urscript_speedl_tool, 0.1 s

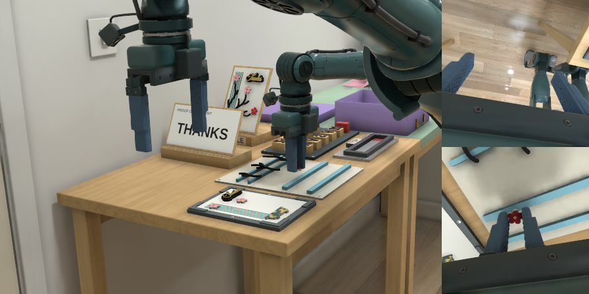R 146 373 1238, 0 100 1, 67 -1 74, 20. L -73 188 798, 0 100 0, 57 0 82, 110. Base. Camera 420, -1 26 97, 100 4 0

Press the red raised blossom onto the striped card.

speedl(in_tool([-0.030, -0.086, -0.036, 0.00, 0.00, 0.65]), a=5) # right
rq_move(255) # right
speedl(in_tool([0.000, 0.000, 0.000, 0.00, 0.00, 0.00]), a=5) # left
rq_move(0) # left
set_base([0.000, 0.000, 0.00])
